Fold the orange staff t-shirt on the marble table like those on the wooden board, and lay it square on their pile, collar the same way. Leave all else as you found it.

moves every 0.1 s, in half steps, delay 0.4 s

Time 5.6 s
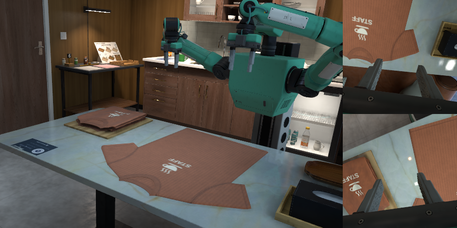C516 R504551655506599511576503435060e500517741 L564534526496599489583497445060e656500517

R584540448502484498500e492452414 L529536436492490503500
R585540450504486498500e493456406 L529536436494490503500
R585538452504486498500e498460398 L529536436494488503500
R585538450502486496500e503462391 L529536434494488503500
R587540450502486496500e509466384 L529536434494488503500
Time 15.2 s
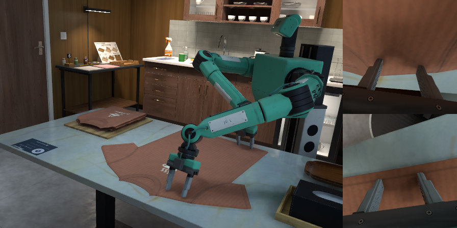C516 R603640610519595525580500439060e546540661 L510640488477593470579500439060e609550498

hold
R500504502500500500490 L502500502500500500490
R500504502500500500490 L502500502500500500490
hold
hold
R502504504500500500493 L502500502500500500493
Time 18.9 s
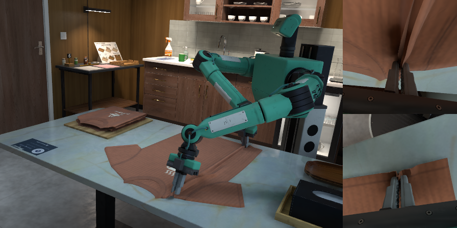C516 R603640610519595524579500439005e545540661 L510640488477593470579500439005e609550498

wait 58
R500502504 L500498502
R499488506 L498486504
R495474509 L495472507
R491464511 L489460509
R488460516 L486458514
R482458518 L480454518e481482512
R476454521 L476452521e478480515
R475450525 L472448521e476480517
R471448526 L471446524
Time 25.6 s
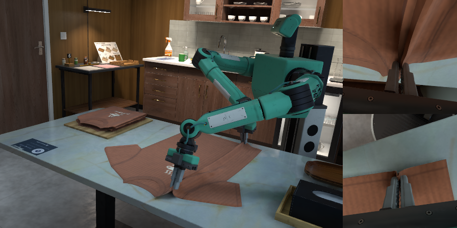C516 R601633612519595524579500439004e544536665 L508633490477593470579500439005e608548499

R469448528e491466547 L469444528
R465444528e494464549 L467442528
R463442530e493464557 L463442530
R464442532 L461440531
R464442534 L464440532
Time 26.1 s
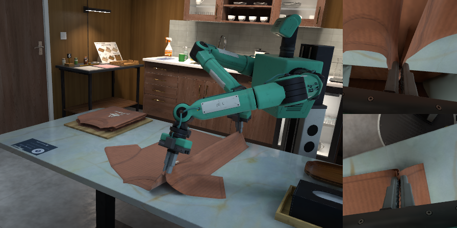C516 R593621618519595524579500439004e541527677 L500620495477593470579500439005e603542502

R462442533 L462438533
R462442533 L461440531
R464444532 L463442530
R463444530e506474552 L463442530e460482541
R465448530e508474547 L465444530e461482543
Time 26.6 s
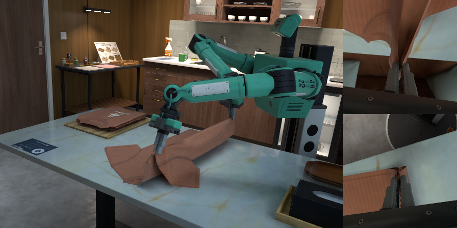C516 R583605626519595524579500439004e540518693 L490605503477593470579500439005e595537509

R467450530 L467448530e463488543
R469452528 L467450528e463490545
R471456526 L471456526
R473460523 L475458523
R477464523 L476462521
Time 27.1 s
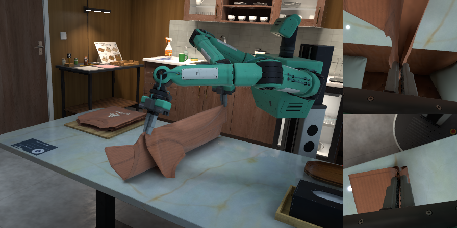C516 R573591634519595524579500439004e542511707 L480590511477593470579500439005e586532519

R482470518 L480468518
R489484511 L491482511
L498492504
R502498502
hold
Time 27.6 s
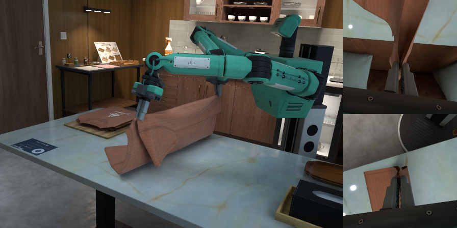C516 R566581639519595524579500439004e544508716 L473581517477593470579500439005e579529528

hold
hold
hold
R504500502
hold
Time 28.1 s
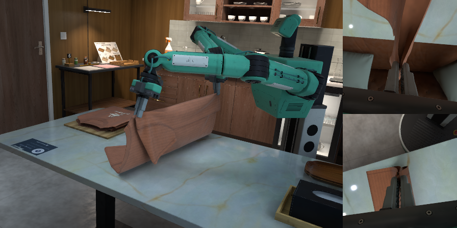C516 R565580640519595524580500439004e544508717 L472580517477593470579500439005e579529529

hold
R502498504
hold
hold
hold
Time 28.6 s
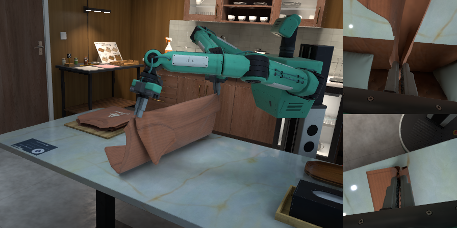C516 R565581640519595524579500439004e544508716 L472580517477593470579500439005e579529529

hold
hold
hold
hold
hold
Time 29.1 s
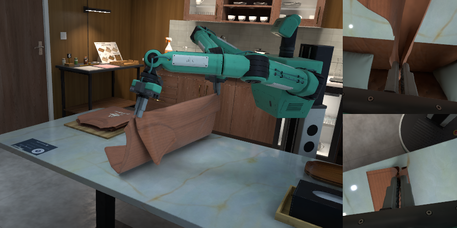C516 R565581640519595524580500439004e544508717 L472580517477593470579500439005e579529529

hold
hold
hold
hold
R508506497 L510504497
R513514492 L515512492
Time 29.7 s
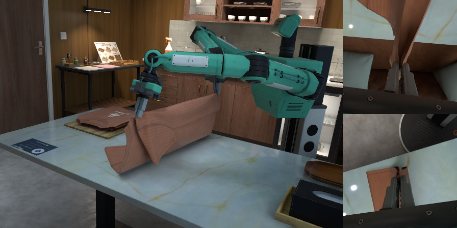C516 R565581640519595524580500439004e544508717 L472580517477593470579500439005e579529529

R517520490e497502478 L519518488
R519520488e497504476 L519520488
R521522488 L521522489
R521526489 L523526487
R521528488 L523528487
R523530487 L523530487
R523534487 L521532488e511508487
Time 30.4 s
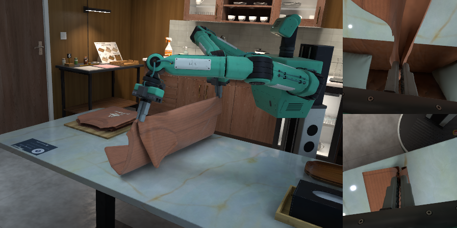C516 R568584637519595524580500439004e543508713 L475584515477593470579500439005e582530525

R521538488500500502500 L523534487500500502500
R521540488 L521534489
R523542487502500502500e496518462 L523540487502500502500
R523542487502500502500e498516462 L521542488
R522542485e498518462 L522542485502500502500
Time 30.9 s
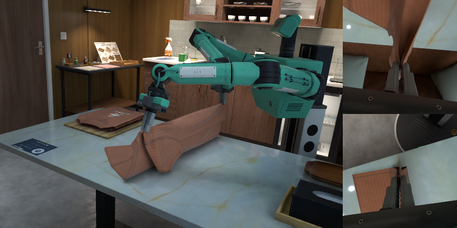C516 R574594633519595525579500439004e541513704 L481593510477593470579500439005e588533517

R522542485500500502500 L525542487502500504500
R524542485502500504500 L526540485502500504500
R526540483502500504500 L526538483502500504500
R528538483502500504500 L528536483502500504500
R532536480502500504500 L532534480502500504500
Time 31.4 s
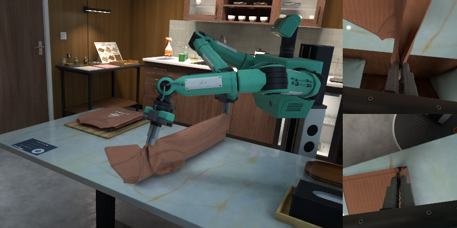C516 R579605629517595526579502439004e540517694 L486605506475593472580503439005e593537511

R535532476503500506500 L536530478505500505500
R539524473503500506500 L539524475505500505500e535512474
R541518473503500506500 L541518473505500505500e541508473
R541514473503500506500 L541512473503502506500e539504475
R541514473503500506500 L541512473503500506500
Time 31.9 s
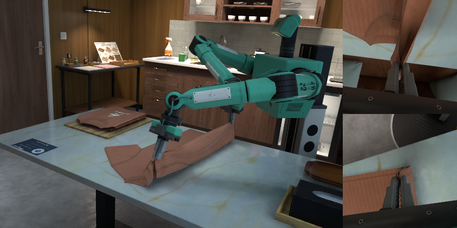C516 R587616623514595529579507440004e542522680 L493616501472592474579507439005e601542504

R539516475504500504500e525508443 L539514475505500505500
R536518478504500504500e524510447 L536518478
R530524478503500506500e521518453 L532524478502500504500
R528528481e512540462 L528526483502500504500
R528528483502500504500e503556471 L528528483503500506500
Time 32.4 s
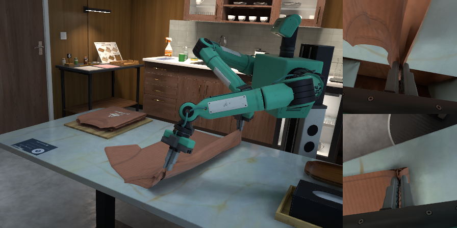C516 R597621616508594532579513440004e548524663 L504621493467592478579514440005e613543496

R526528485502500504500e501566474 L526526485503500506500
R524528485502502504500e501566478 L526526483502500504500
R524524485502500504500e506560479 L524522485502500504500
R523522487502500504500e508560481 L523520487502500504500
R521520488503500506500e506560483 L521518488502500504500
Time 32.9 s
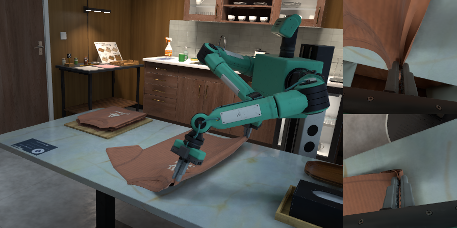C516 R604628610505594535578518441004e551531655 L511627487464591480578518440005e620546493

R517516490e508554483 L517516490504500504500e512504497
R515516492502500504500e509538487 L515514492502500504500e509514495
R510512497 Le510516497
L504498500500500502500
hold
